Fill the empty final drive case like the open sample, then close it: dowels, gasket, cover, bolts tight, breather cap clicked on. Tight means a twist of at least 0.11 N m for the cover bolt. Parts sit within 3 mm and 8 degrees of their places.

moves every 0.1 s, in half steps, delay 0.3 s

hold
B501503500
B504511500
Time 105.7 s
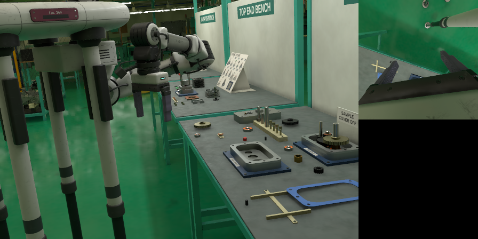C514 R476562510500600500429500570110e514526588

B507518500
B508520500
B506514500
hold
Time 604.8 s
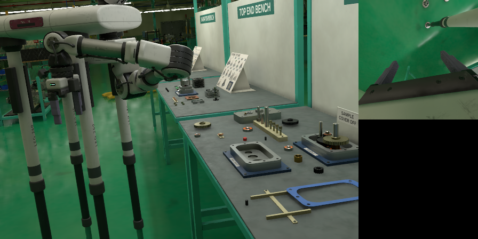C514 R408562532500600500525500597110e495526537

B511494500
B519489500
B520489500
B512493500
hold
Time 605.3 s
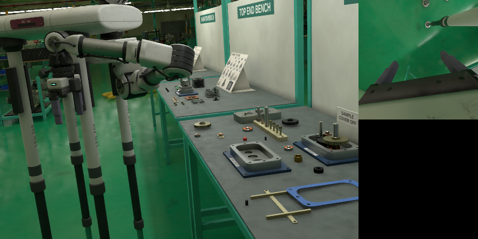C514 R410562530501600500525500597110e497526536

hold
hold
hold
hold
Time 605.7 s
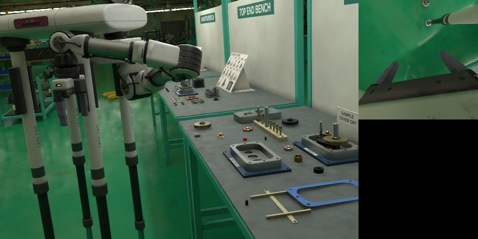C514 R414562526500600500525500597110e501526531

hold
hold
B507497500
B518492500
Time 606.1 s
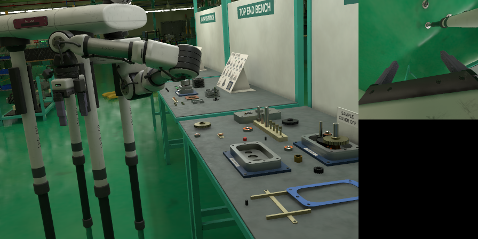C514 R414562526500600500525500597110e501526531

B525489500
B520491500
hold
hold
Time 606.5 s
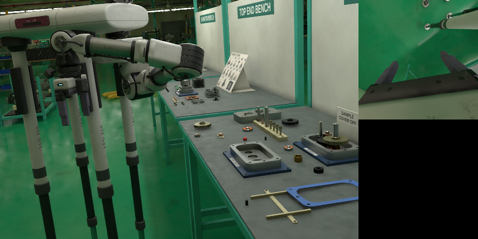C514 R419562522500600500525500597110e506526527

hold
hold
hold
hold
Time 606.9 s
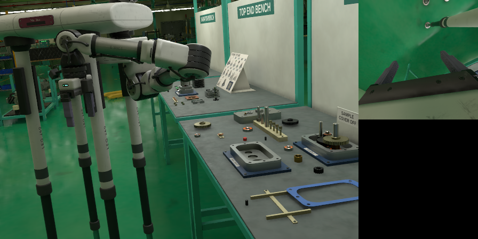C514 R420562520500600500525500597110e508526526

hold
B494503500
B485508500
B478512500
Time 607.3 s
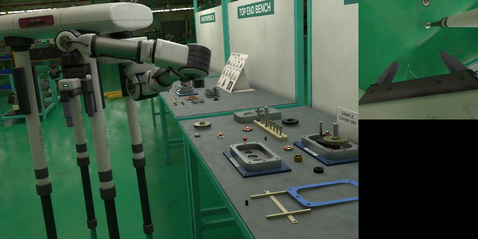C514 R421562520500600500525500597110e508526526

B481511500
hold
hold
hold
